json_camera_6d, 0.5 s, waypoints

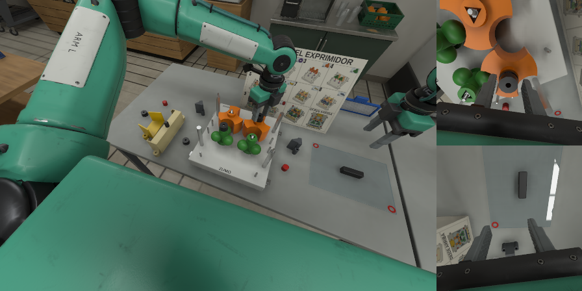R 483 -30 473, 0 55 84, -24 81 -53, 59. L 154 -111 556, 0 56 83, 85 -44 30, 41. Base. Camera 1382, 0 -54 -84
{"right": {"position": [0.483, -0.030, 0.473], "rotation": [0.972, 0.198, -0.128, -0.236, 0.814, -0.530], "gripper": 0.059}, "left": {"position": [0.154, -0.111, 0.556], "rotation": [-0.534, -0.702, 0.472, 0.846, -0.440, 0.302], "gripper": 0.041}, "base": [0.000, 0.000, 0.000]}

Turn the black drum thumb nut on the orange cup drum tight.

{"right": {"position": [0.483, -0.030, 0.473], "rotation": [0.972, 0.196, -0.127, -0.234, 0.815, -0.530], "gripper": 0.059}, "left": {"position": [0.154, -0.112, 0.556], "rotation": [-0.912, -0.339, 0.230, 0.410, -0.757, 0.509], "gripper": 0.041}, "base": [0.000, 0.000, 0.000]}
